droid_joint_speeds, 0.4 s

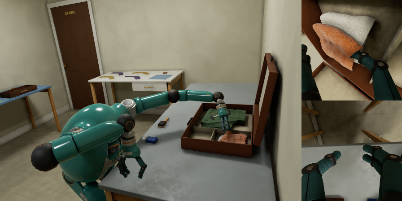R joints 137 91 -82 120 -66 96 55, 431 -254 930, 0 -1 -100, -100 -8 0, 47, tips 0 -33 145, 12 31 147, -12 32 147. L joints 109 75 -75 51 -47 67 87, 718 360 861, 38 -54 -75, 5 82 -57, 84, tips 0 7 144, 12 -94 136, -12 -94 136. Torso joints 313. Base. Camera 916 -888 1506, -47 82 -31, 88 46 -10

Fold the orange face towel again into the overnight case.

[0.00, 0.00, 0.00, 0.00, 0.00, 0.00, 0.00, 0.62, 0.000, 0.000, 0.000, 0.000, 0.000, 0.000, 0.000, 0.000, 0.000, -0.01, 0.05, -0.01, 0.22, -0.03, -0.12, 0.13, 0.33, 0.000, 0.000, 0.000, 0.000, 0.000, 0.000, 0.000, 0.000, 0.000, 0.000, 0.000, 0.000, 0.000]
